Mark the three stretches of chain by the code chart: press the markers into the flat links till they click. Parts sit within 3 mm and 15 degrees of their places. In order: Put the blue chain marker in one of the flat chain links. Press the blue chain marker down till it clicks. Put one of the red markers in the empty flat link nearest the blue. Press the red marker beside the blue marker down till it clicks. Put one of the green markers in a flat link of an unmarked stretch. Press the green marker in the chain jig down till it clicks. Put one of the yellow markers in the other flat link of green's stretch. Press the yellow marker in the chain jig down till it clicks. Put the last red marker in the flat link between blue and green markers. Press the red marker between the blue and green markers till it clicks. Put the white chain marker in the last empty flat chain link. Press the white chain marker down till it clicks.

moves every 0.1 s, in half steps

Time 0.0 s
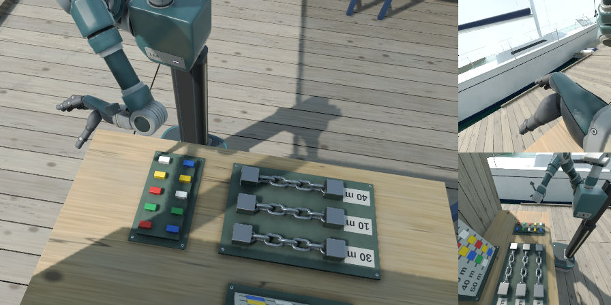C559 R409685375420549465450477584096t515488623i521606624m504606625r487607622l472604602e427613416

R502500502
Rm500498500
Ri498500500m500481499r500489501l500498501
Ri496500500m500456485r500458494l502476507
Ri495500500m502445462r502437467l506446496
Rm502459456r503449447l507439468
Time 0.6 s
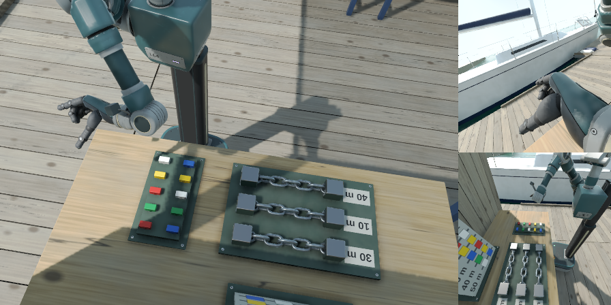C559 R409685375420549466450477584076t515488623i517605624m505553600r488550603l476563606e427613416

Ri498500500m502482469r502476456l505461455
Rr501496479l501489465
Rm500499494l500501483
Rm500500495r500500498
R500494502r500501496l501500497
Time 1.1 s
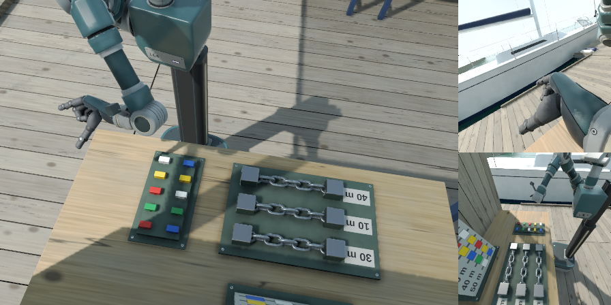C559 R409685375420549466450477584072t515488623i516605624m506544575r490539569l478539561e427613416

R500482502e500486498
R502468502r500500498e500470498
R502456502r500500499e500458500
R502446502e498454504
R502450502e498456502
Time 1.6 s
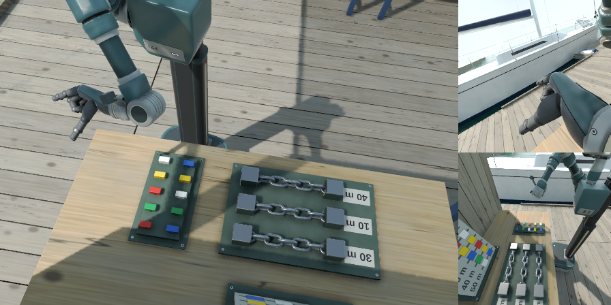C559 R408674375420549466450477584072t515488623i516605624m506544574r490540566l479539560e427605417

R502458502e500460498
R502460502e500462496
R502458502e500460498
R502458502e500460498
R502458502e500460498
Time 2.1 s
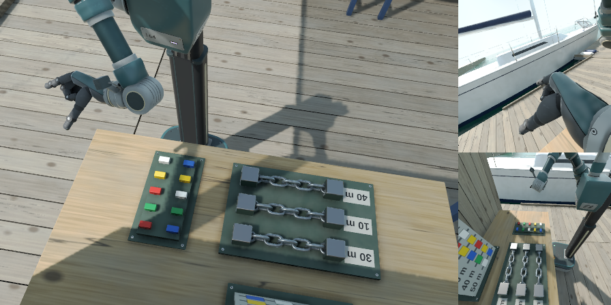C559 R409663375420549466450477584072t515488623i516605624m506544574r490540566l479539560e427593417

R502460502e500462496
R502470502e502466492
R502486502e502482492
hold
hold
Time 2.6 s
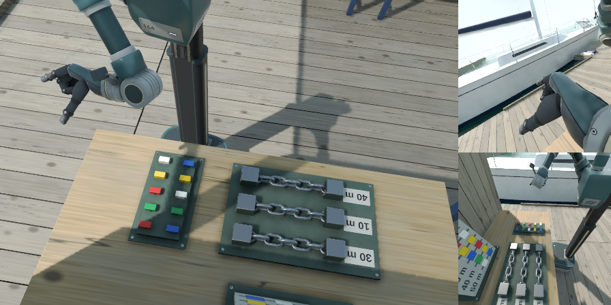C559 R409658375420549465450477584072t515488623i516605624m506544574r490540566l479539560e427586416

hold
hold
hold
B499503501
B497509503
B494518505
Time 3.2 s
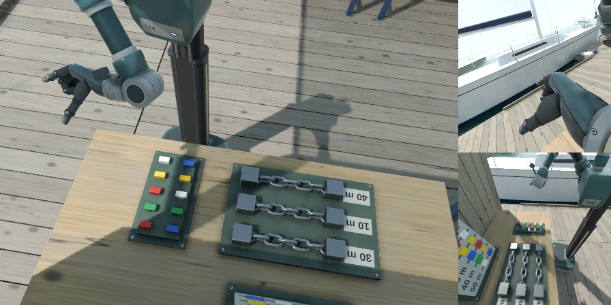C559 R411658375420549465450477583072t515488623i516605624m506544574r490540566l479539560e429586416

B491526507
B488534509
B485541511
B483546512
B482551514
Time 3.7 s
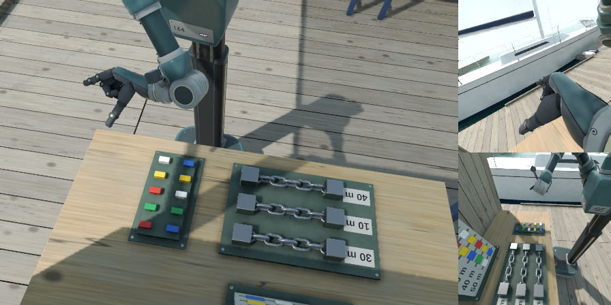C559 R438658373421549462447477581072t515488623i516605624m506544574r490540566l479539560e451586415

B481555515
B479558516
B478561517
R502498502 B477562518
B477563517
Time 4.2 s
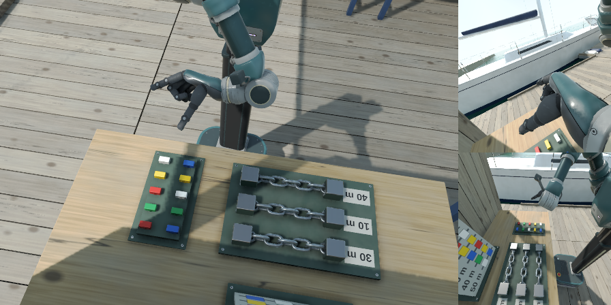C559 R479658372424549457442477578072t515488623i516605624m506544574r490540566l479539560e488586415

B478562517
B479560517
B480557516
B481553515
B483548513
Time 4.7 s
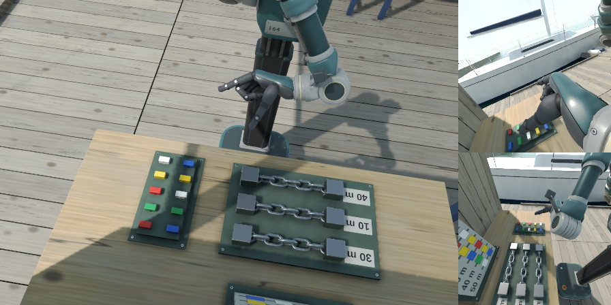C559 R518658374426549453437477574072t515488623i516605624m506544574r490540566l479539560e526586417

B484543512
B487537510
B489530508
B492522506
B495514504
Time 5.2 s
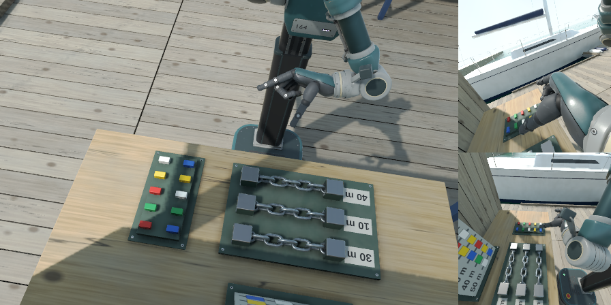C559 R540658376428548450435477572072t515488623i516605624m506544574r490540566l479539560e548586420

B498506502
hold
hold
hold
hold
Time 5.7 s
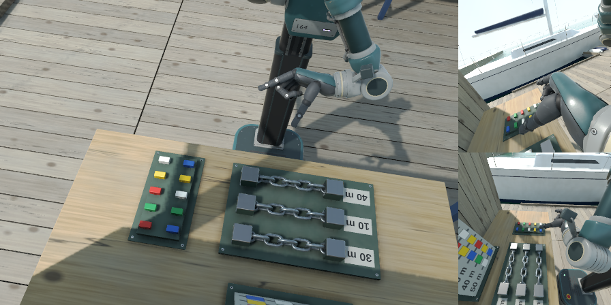C559 R539658376428549450435477572072t515488623i516605624m506544574r490540566l479539560e549586420

hold
hold
hold
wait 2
R502502502500500498500
R506508504502498494500
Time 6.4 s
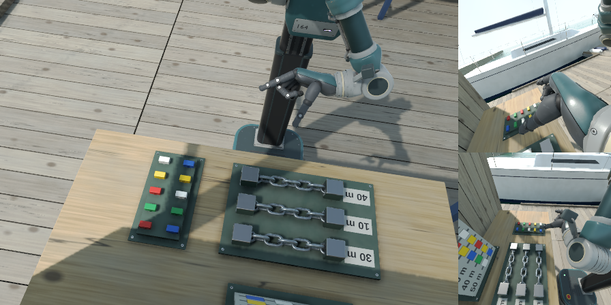C559 R540658376429550450434478572072t515488623i516605624m506544574r490540566l479539560e550586420

R510516504506496490500
R516524504508496484500e478510485
R520532505511494478500e471512481
R524536505513492474500e467514481
R530540509515492470500e463516479
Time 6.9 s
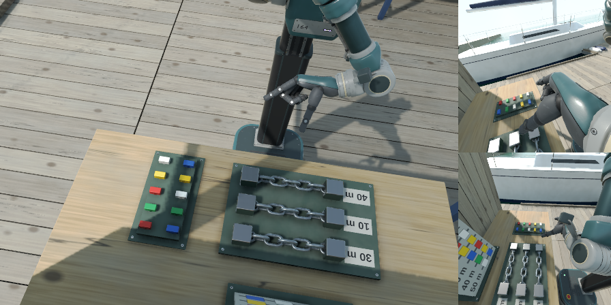C559 R546667377442566452427483566072t515488623i516605624m506544574r490540566l479539560e544588417

R538542511517492464500e457520477
R546542513517490460500e449524474
R552542516517488454500e443528474
R558536516519488451500e437532476
R562528516520490447500e431540476
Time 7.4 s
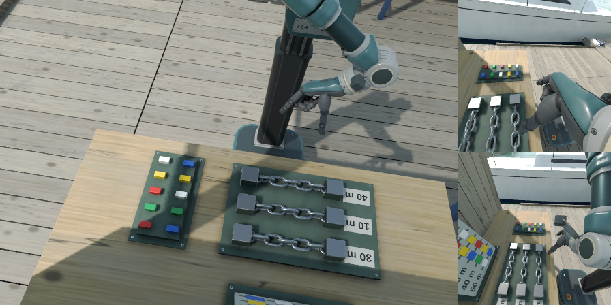C559 R559678380474588461419502558072t515488623i516605624m506544574r490540566l479539560e530595410

R566518516518490441500e425546478
R568508516516492436500e419550482
R568494512514494432500e414558483
R566480506512496428500e410570487
R560468498510502422500e406578495
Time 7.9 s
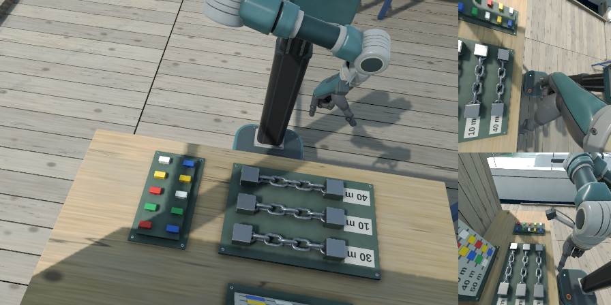C559 R581678384538589475431546556072t515488623i515605624m506544574r490540566l479539560e509609406

R546456489508510418500e398586507
R531446479507518416500e397594517
R515442466507526416500e399604527
R503444460511536416500e407606537
R495446458516546418500e417604546
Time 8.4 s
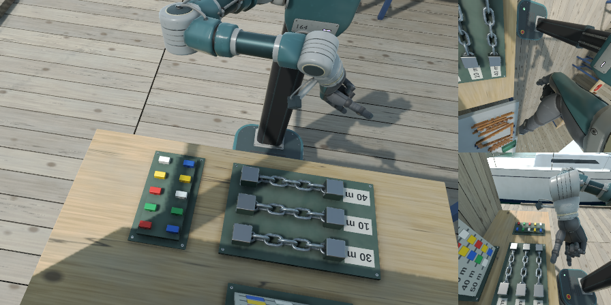C559 R588662375583542464495571571072t515488623i515605624m506544574r490540566l479539560e483634411

R491446458524552419500
R489444462534554419500e447598548
R487444466542554421500e459594547
R485446470550550421500e471584543
R479450471558546420500e481580541
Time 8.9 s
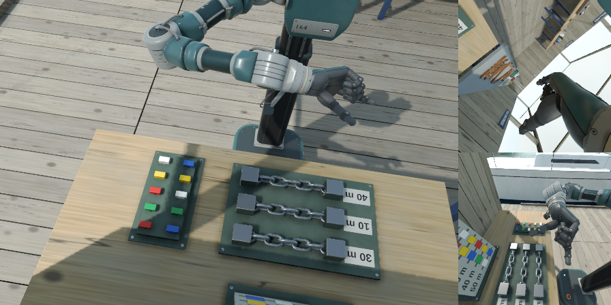C559 R583645363572504431568517571072t515488623i515605624m506544574r490540566l479539560e470657423

R471456471562542420500e485578542
R459462473564538420500e491574542
R447472470566536418500e493570544
R435482470566534418500
R423494470562532418500
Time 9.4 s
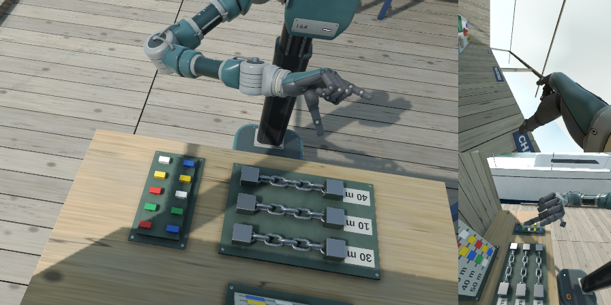C559 R567637354547510412565430527072t515488623i515606624m506544574r490540566l479539560e466673434

R413508473560530418500e499564550
R407522477556530418500e498556552
R400532483552532418500e498548552
R398544489550534419500e498544552
R398554497546534423500e498536552
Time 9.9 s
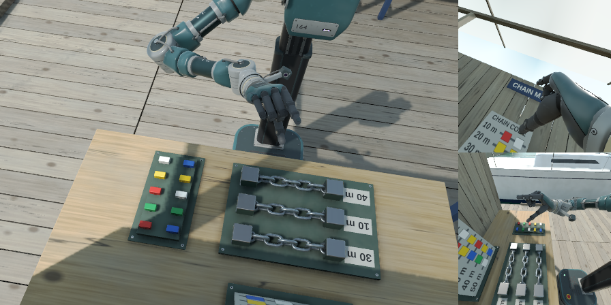C559 R539646348534526410498404472072t515488623i515606624m506544574r490540566l479539560e465686448

R400562507542534427500e498530554
R404568515538536429500e498526552
R409572525534538433500e499522550
R415574533530540439500e499518548
R419574542526540443500e499514546
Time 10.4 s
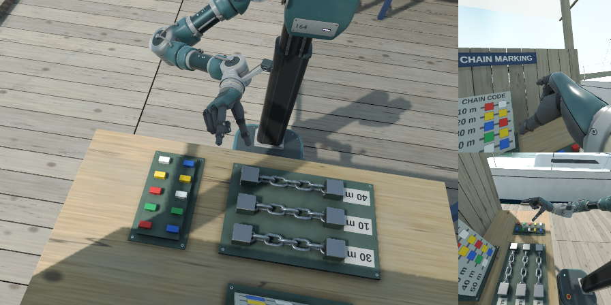C559 R512665354523538410434438457072t515488623i515606624m506544574r490540566l479539560e464693462

R427572548524540449500e499512544
R434568552521540455500e499508540
R440564554519540459500e499504538
R446558556517538462500e499504536
R454552559515536468500e499502532
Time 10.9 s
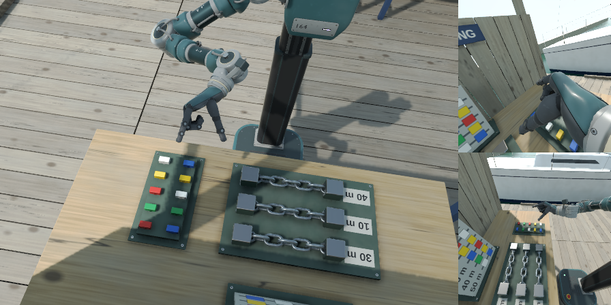C559 R493683368508548413405477479072t515488623i515606624m506544574r490540566l479539560e463695473

R462546557513534474500e499502528
R468542555511532478500e499500526
R472534551511528480500e499498524
R479528545508524484500e497498522
R483522540506522488500e497498518
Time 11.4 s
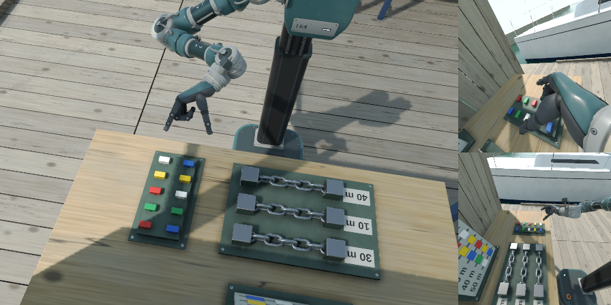C559 R484693381495556417400495503072t515488623i515606624m506544574r490540566l479539560e463695480

R487518534506518490500e500498514
R489514528504514492500e500498514
R493510520502510496500e498498510
R498504512502506498500e498496506
R502500506
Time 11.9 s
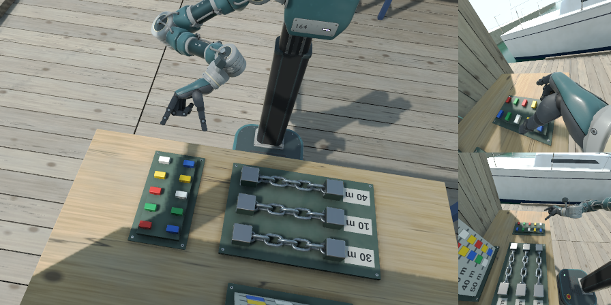C559 R481696387489559420401500513072t515488623i515606624m506544574r490540566l479539560e463694482

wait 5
R506498502
hold
R504498502
hold
hold
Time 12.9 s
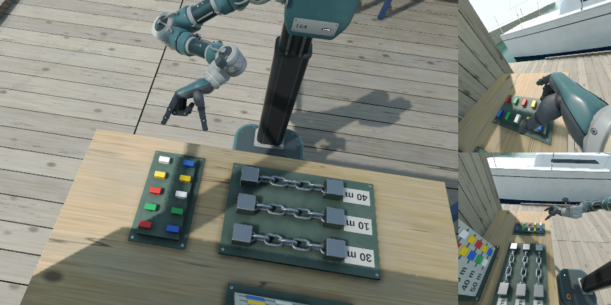C559 R482696387490559420401500513072t515488623i515606624m506544574r490540566l479539560e463695482

R502520500504500500500t500504501i500496501
R502544498510500498500t500510501i500491501
R502572496516500498500t500511501i500489501e508512506
R502590494518500499500t500513500i500487500e512514506
R500594496516502498500t500512500i500487500e514516508
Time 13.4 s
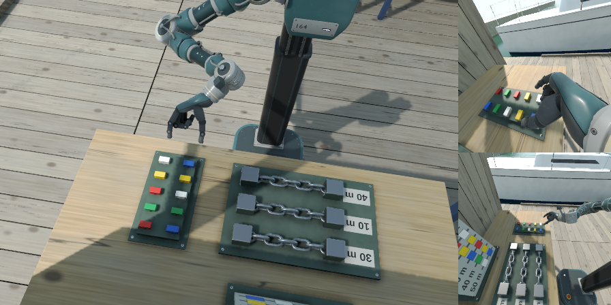C559 R481713386490568427401500513050t515502624i516590625m506544574r490540566l479539560e465698483

R502586498514500498500t500513500i500487500
R502564500512500498500t500508500i500493500
R502540500508500498500t500514499i500487499m500500499r500500499l500500499
R502520500t500501500i500498500m501500500r500501500l500500499
Rt500503500i500498500m500500501l500501500
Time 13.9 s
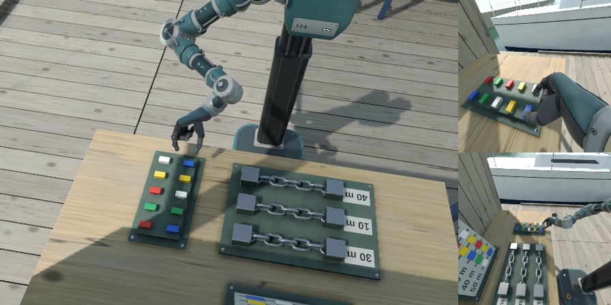C559 R481727386491573433401500513029t515516624i516576625m506544574r490540566l479539559e469701484

Rt501510499i501489499m500500499r500500499l500500499
Rt502527494i503473493m500500497r500500497l500500498
Rt500501500i500499500m500499500r500499500l500500501
Rt499490501i498512502m500500501r500500501l500500501
Rm500500502r500500502
